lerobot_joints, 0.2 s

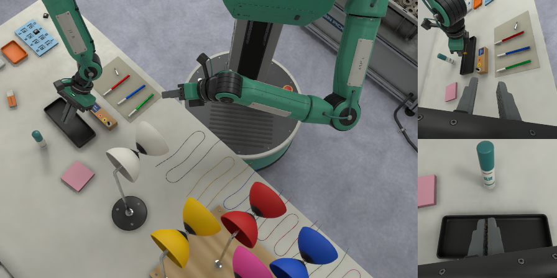R joints -44 110 -17 115 -1 -43 -44, 428 -616 52, 55 -38 -74, -53 -84 3, 3. L joints 47 1 -74 104 -123 55 114, 370 -285 185, -10 -82 -57, -48 54 -69, 30. Torso joints 642. Camera 1059 -175 1437, -41 2 -91, -9 99 6
{"right_j1.pos": -44.4, "right_j2.pos": 109.7, "right_j3.pos": -17.0, "right_j4.pos": 114.6, "right_j5.pos": -1.3, "right_j6.pos": -42.6, "right_j7.pos": -44.2, "right_grip.pos": 3, "left_j1.pos": 46.6, "left_j2.pos": 1.2, "left_j3.pos": -74.2, "left_j4.pos": 103.9, "left_j5.pos": -123.4, "left_j6.pos": 55.3, "left_j7.pos": 113.6, "left_grip.pos": 27, "t1.pos": 641.6}

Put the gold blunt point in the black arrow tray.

{"right_j1.pos": -45.5, "right_j2.pos": 109.1, "right_j3.pos": -15.9, "right_j4.pos": 114.3, "right_j5.pos": -1.4, "right_j6.pos": -42.9, "right_j7.pos": -44.5, "right_grip.pos": 0, "left_j1.pos": 46.6, "left_j2.pos": 1.2, "left_j3.pos": -74.2, "left_j4.pos": 103.9, "left_j5.pos": -123.4, "left_j6.pos": 55.3, "left_j7.pos": 113.6, "left_grip.pos": 27, "t1.pos": 641.6}
